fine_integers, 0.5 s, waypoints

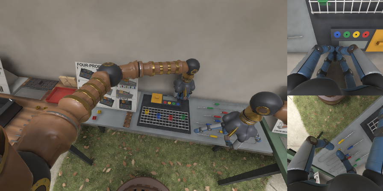R 437 -350 128, 0 0 -100, 100 1 0, 15, tips 0 -18 163, 146 0 158, 0 18 163, -146 0 158. L 728 -141 64, 12 0 -99, -70 71 -9, 11, tips 0 15 178, 16 0 178, 0 -15 179, -14 0 179. Base. Camera 113 9 765, 63 11 -77, 17 -99 0
43732,-34981,12822,-22069,-22339,3,1550,0,-1755,16277,14564,1,15763,1,1755,16254,-14563,2,15761,72835,-14080,6391,-11524,27970,-692,1053,0,1517,17813,1580,9,17842,25,-1496,17860,-1425,-20,17873,0,0,0

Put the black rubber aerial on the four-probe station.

43737,-34988,12816,-22070,-22341,9,1559,0,-1751,16284,14634,1,15752,1,1811,16272,-14633,2,15751,72823,-14119,6353,-11515,27969,-691,2208,0,2007,17856,2057,5,17861,-25,-2096,17912,-2039,-23,17867,-11,16,2
